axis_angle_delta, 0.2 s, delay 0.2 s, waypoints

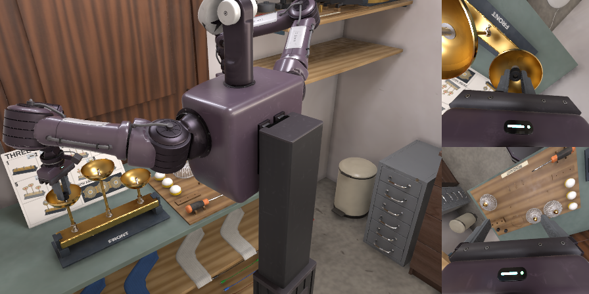R 424 -369 365, -7 -3 -100, 48 88 -6, 110. L 539 331 233, 0 1 -100, -44 90 0, 23. Base. Camera -525 640 933, 62 -61 -49, -71 -70 -4

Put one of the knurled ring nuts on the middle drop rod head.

right position: 0.0 0.0 0.0; rotation: 0.30 0.61 0.73 0.2
left position: 0.0 0.0 -1.3; rotation: 0.00 0.01 -1.00 14.0; gripper: 0.0
base: 0.0 0.0 0.0
